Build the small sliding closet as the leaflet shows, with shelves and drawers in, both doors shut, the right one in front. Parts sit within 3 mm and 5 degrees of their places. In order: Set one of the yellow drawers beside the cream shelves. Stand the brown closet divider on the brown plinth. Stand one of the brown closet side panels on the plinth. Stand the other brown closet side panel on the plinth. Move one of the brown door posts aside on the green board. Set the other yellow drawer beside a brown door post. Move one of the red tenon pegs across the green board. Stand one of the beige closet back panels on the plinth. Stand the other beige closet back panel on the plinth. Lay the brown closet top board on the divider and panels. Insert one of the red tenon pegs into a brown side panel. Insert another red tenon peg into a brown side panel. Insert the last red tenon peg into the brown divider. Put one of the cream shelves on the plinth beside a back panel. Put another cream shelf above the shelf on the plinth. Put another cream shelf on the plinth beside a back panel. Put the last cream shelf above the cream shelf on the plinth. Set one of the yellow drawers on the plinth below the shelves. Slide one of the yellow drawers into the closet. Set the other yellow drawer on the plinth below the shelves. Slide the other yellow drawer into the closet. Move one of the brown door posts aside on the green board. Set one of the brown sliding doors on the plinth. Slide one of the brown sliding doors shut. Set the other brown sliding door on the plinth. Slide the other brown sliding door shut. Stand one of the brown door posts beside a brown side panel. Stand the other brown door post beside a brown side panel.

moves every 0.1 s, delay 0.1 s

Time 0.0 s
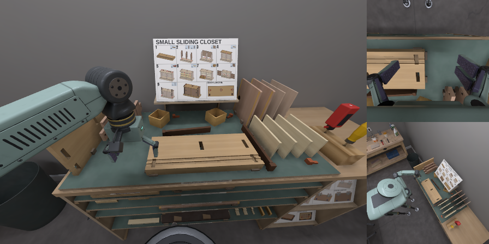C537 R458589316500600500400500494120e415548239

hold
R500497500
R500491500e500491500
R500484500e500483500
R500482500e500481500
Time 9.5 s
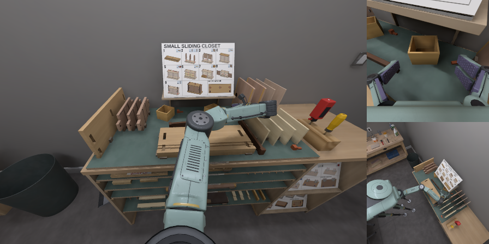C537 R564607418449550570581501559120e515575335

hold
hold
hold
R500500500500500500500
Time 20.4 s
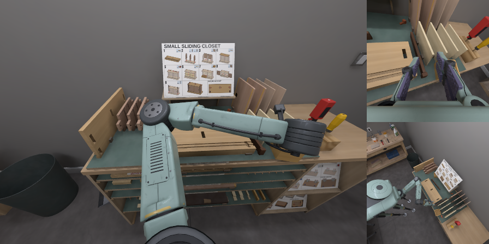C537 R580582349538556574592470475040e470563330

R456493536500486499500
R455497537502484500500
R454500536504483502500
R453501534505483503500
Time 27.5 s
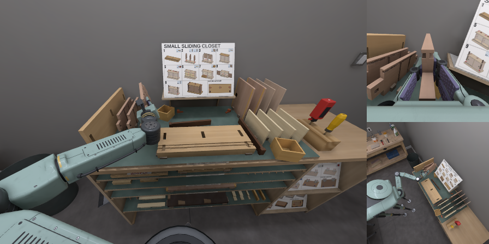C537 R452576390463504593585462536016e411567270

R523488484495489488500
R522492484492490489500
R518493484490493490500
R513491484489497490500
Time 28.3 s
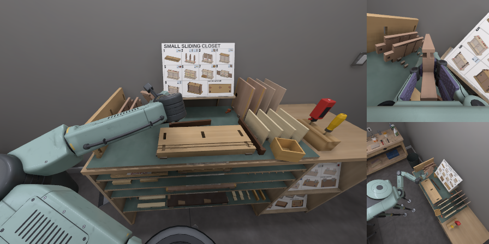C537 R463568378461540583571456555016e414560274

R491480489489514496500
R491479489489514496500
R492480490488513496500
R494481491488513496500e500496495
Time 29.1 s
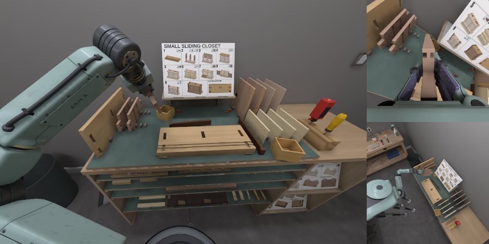C537 R461554370498573568585465539016e414557271

R536500502485510502500e520477531
R543503504485510503500e525475535
R547504504485509504500e529476537
R547504504485509504500e532480539
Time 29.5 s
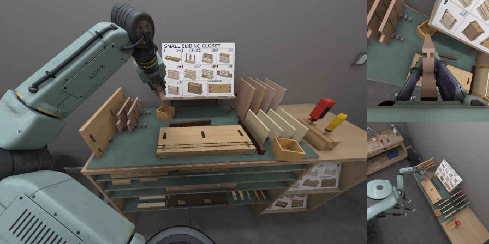C537 R477554371505587550592476532016e424547286

R548505504485510504500e537482541
R548505505485510503500e540485540
R547504504485509503500e543487538
R548504504484510503500e547490538
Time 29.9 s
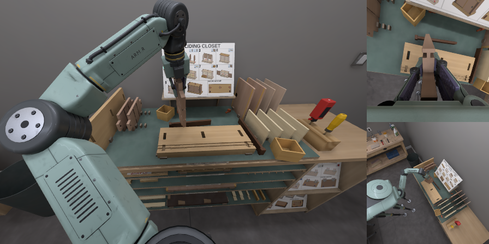C537 R500557374505597524597490522016e441541302

R548504504485510504500e551493537
R546505504486509504500e552496533
R540505503487508503500e548499527
R531506503490506502500e538497517
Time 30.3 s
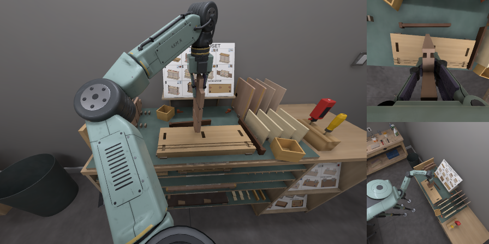C537 R519559375501600501600499510016e462539317

R518506502494504501500e523496508
R506505501e507498502
Re499500500
hold
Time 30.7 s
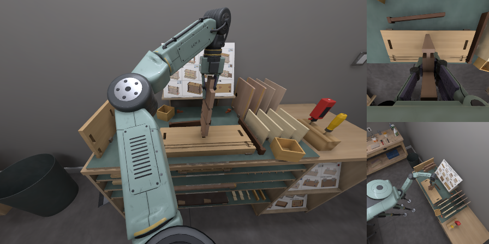C537 R524561376500600495600500506016e468538319

hold
hold
R500499499499500500500
hold
hold
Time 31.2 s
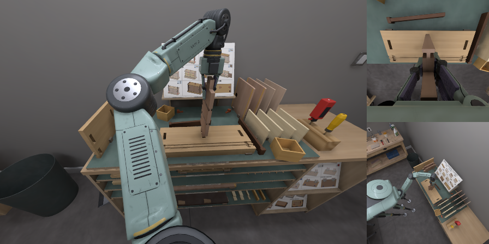C537 R523561376500600495600500506016e468538319

hold
R499500500
R499502500500500499500
R499504500
R500505499
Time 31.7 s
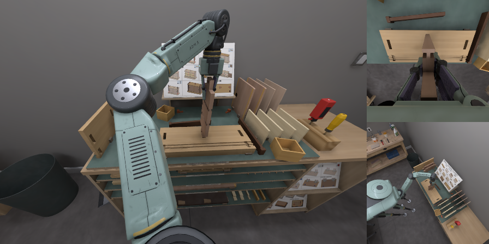C537 R523562376501600495600499506016e467539319

R500505499
R500505500
R500507501
R500500501
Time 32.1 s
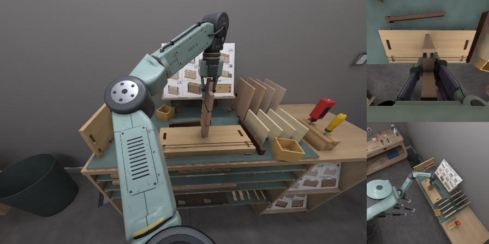C537 R523563376501600495600499506016e466540319

hold
hold
hold
hold
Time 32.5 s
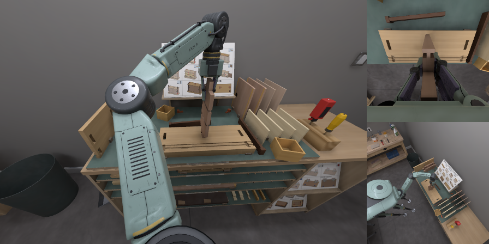C537 R523563376501600495600499506016e466540319

hold
R500499500500500500500
R500498500
R500497500501500500500
R501499500
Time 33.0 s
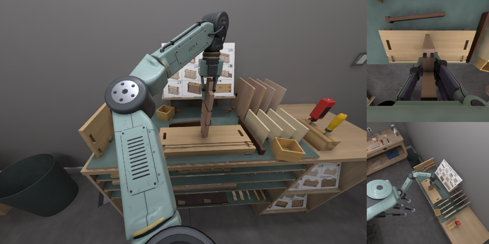C537 R523563376501600495600499506016e466540319

R501502499
R501505500
R500505500
R500505500
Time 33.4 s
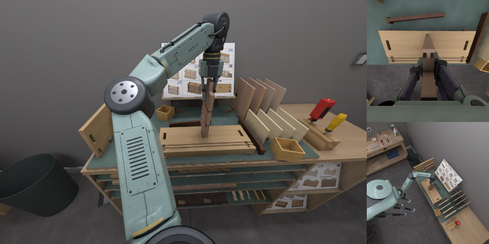C537 R523564376501600496600499506016e465541319

R500505500
R500505500
R500505500
R499505500
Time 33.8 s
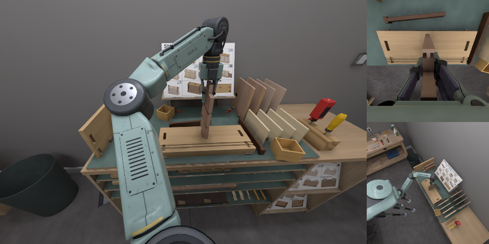C537 R523567376501600496600499506016e464542319

R499505500
R500505500
R500505500
R500505500e497500498
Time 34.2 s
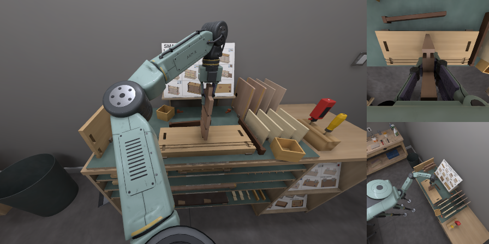C537 R523569376501600496600499506016e463543320

R500505500
R500505499
R500505499
R500504500
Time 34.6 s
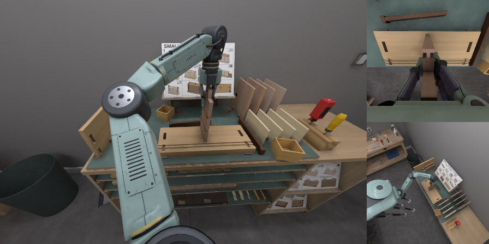C537 R523572376501600496600499506016e462544319

R500503500
hold
R500503500
R500500500
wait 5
R500500500500500500520
